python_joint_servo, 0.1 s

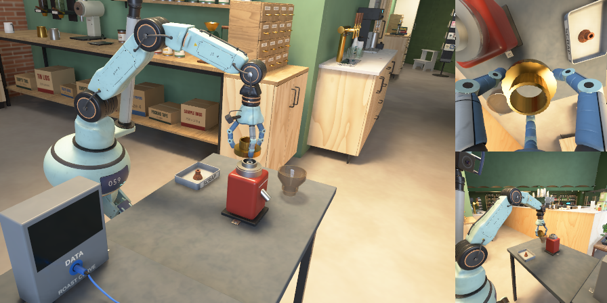R joints -13 27 73 -3 69 -116, 547 120 176, 0 0 -100, -64 77 0, 85, tips 0 -53 147, 42 23 146, -43 24 146. Torso joints 157. Base. Camera 1003 -848 626, -44 80 -40, 86 50 5
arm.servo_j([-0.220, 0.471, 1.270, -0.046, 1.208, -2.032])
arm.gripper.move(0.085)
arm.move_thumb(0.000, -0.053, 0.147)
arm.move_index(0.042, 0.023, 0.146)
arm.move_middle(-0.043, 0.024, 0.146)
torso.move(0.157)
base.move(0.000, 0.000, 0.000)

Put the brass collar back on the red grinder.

arm.servo_j([-0.156, 0.489, 1.126, -0.035, 1.333, -2.291])
arm.gripper.move(0.070)
arm.move_thumb(0.000, -0.032, 0.144)
arm.move_index(0.012, 0.007, 0.137)
arm.move_middle(-0.012, 0.007, 0.137)
